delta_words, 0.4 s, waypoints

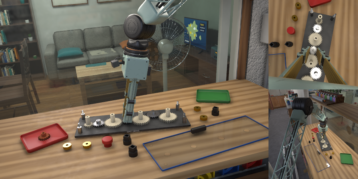R -59 445 881, -21 98 -2, -13 0 99, 34. Base. Camera 495, -3 36 93, 100 7 0

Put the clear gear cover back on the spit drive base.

R right 3 up 37 tipaway 0 B500500500
